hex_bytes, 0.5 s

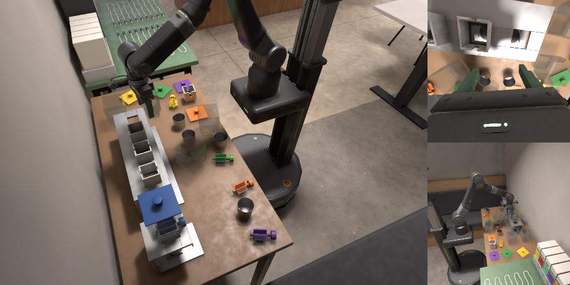R -271 694 773, -1 100 0, -57 0 82, 83. Base. Camera 912, -1 76 65, 100 1 0

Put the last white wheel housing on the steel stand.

444A429088048093853FF800800800
